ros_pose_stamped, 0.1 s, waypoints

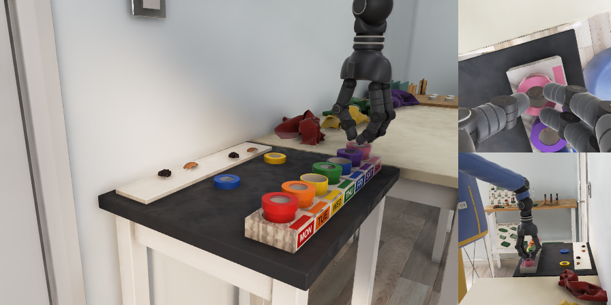R 651 -150 85, 0 0 -100, -100 -5 0, 12, tips 0 -17 176, 15 19 177, -15 17 178. Camera 122 525 274, 81 -51 -28, -53 -85 1
pose: {position: {x: 0.6506, y: -0.1497, z: 0.0846}, orientation: {x: 0.726, y: -0.688, z: 0.000, w: 0.001}}
gripper: {position: 0.0123}
thumb: {thumb_x: 0.0000, thumb_y: -0.0171, thumb_z: 0.1760}
index: {index_x: 0.0152, index_y: 0.0186, index_z: 0.1774}
middle: {middle_x: -0.0152, middle_y: 0.0166, middle_z: 0.1776}

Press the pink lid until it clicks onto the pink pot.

pose: {position: {x: 0.6496, y: -0.1494, z: 0.0822}, orientation: {x: 0.725, y: -0.689, z: 0.000, w: 0.000}}
gripper: {position: 0.0064}
thumb: {thumb_x: 0.0000, thumb_y: -0.0132, thumb_z: 0.1740}
index: {index_x: 0.0152, index_y: 0.0146, index_z: 0.1764}
middle: {middle_x: -0.0152, middle_y: 0.0126, middle_z: 0.1766}
